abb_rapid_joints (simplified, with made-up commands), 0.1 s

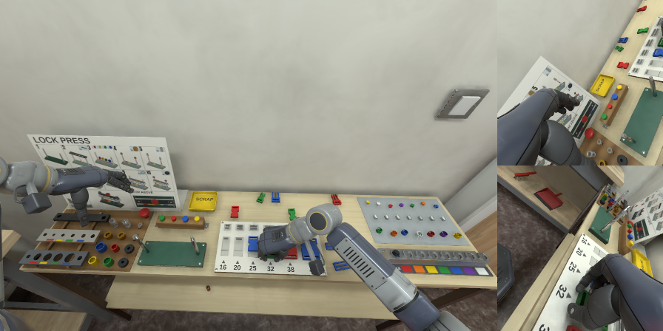R joints 51 34 -86 94 64 -73 -56, 384 -50 826, 0 0 -100, -1 100 0, 9, tips 16 30 125, 15 64 125, 7 44 74, -10 40 66, -21 39 60. L joints 79 50 -45 107 71 -102 -25, 408 367 1044, 0 0 -100, -87 50 0, 96, tips 15 12 123, 21 -106 124, 4 -106 125, -13 -107 122, -28 -104 102. Torso joints 617. Base. Camera 115 5 1481, 71 3 -70, 5 -100 0
T_ROB_R: MoveAbsJ [51.5,34.4,-86.1,94.0,64.5,-73.4,-55.8], v10, fine, tool0;
T_ROB_R: g_MoveTo 9.3;
T_ROB_R: Set_thumb [15.8,29.5,124.5];
T_ROB_R: Set_index [15.1,63.6,125.4];
T_ROB_R: Set_middle [6.5,44.0,74.4];
T_ROB_R: Set_ring [-9.7,40.2,66.1];
T_ROB_R: Set_little [-21.3,39.2,59.7];
T_ROB_L: MoveAbsJ [78.6,49.8,-45.2,106.6,70.9,-102.2,-25.5], v10, fine, tool0;
T_ROB_L: g_MoveTo 96.0;
T_ROB_L: Set_thumb [15.1,12.0,123.1];
T_ROB_L: Set_index [21.1,-105.7,124.2];
T_ROB_L: Set_middle [4.0,-106.2,125.3];
T_ROB_L: Set_ring [-12.5,-106.9,121.5];
T_ROB_L: Set_little [-28.1,-104.4,102.2];
Set_torso [616.8];
Set_base [0.0,0.0,0.0];

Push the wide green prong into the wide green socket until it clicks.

T_ROB_R: MoveAbsJ [48.9,35.7,-83.9,91.6,65.8,-73.0,-56.5], v150, fine, tool0;
T_ROB_R: g_MoveTo 9.2;
T_ROB_R: Set_thumb [15.2,29.4,124.5];
T_ROB_R: Set_index [15.6,63.6,125.9];
T_ROB_R: Set_middle [5.7,43.8,74.3];
T_ROB_R: Set_ring [-10.6,39.9,66.1];
T_ROB_R: Set_little [-20.9,38.5,59.7];
T_ROB_L: MoveAbsJ [78.5,49.8,-45.3,106.4,70.8,-102.1,-25.5], v10, fine, tool0;
Set_base [-0.1,0.0,0.0];
